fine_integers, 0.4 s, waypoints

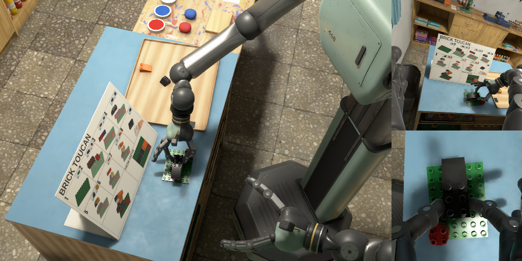R 539 -112 837, 21 41 -89, 89 -46 0, 25, tips 0 -22 144, 23 80 144, 0 20 145, -23 81 144. L 510 288 1266, 70 -67 -25, -61 -74 26, 126, tips 0 76 145, 23 -74 147, 0 -74 147, -23 -74 147. Base. Camera 733 586 2166, -18 -50 -85, -95 32 2
53902,-11211,83701,-24212,-14792,-5821,2477,0,-2241,14376,2303,7969,14426,0,2006,14535,-2303,8058,14435,51030,28774,126558,20298,-5029,14162,12610,0,7575,14485,2303,-7409,14653,0,-7409,14653,-2303,-7409,14653,0,0,0

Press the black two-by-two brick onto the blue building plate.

53881,-11255,83425,-24326,-14644,-5909,977,0,484,13092,2303,7769,14526,0,-1914,12428,-2303,8109,14408,51054,28765,126553,20296,-5039,14174,12610,0,7576,14485,2303,-7410,14652,0,-7410,14652,-2303,-7410,14652,-9,6,3
